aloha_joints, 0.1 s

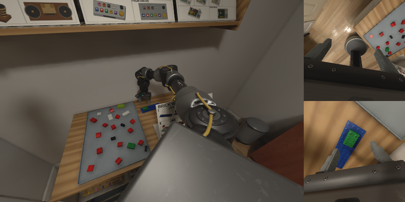R joints 80 53 -98 53 -73 5 -11, 543 -579 76, 0 0 -100, 98 21 0, 78. L joints 137 6 -134 68 -78 56 139, 585 185 484, 0 0 -100, 0 -100 0, 110. Torso joints 809. Base. Head -54 41. Camera 99 -69 693, 44 -61 -66, -81 -58 0
[2.392, 0.102, -2.341, 1.187, -1.356, 0.985, 2.430, 1.00, 1.396, 0.921, -1.716, 0.932, -1.277, 0.082, -0.184, 0.71, 0.809, 0.000, 0.000, 0.000, -0.950, 0.721]

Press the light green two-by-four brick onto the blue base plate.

[2.392, 0.102, -2.342, 1.187, -1.357, 0.986, 2.429, 1.00, 1.403, 0.913, -1.717, 0.914, -1.284, 0.086, 0.189, 0.71, 0.809, 0.000, 0.000, 0.000, -0.948, 0.721]
